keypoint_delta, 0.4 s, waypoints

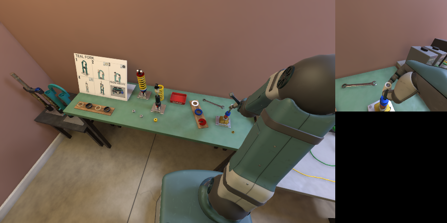R 389 619 502, -24 87 43, 88 0 48, 8, tips 15 30 124, 16 61 126, 7 44 63. Base. Camera 798, 0 80 60, 100 0 0

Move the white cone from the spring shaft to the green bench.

R500464500507500504493500496t501510497i502488496m500500499 B500500500
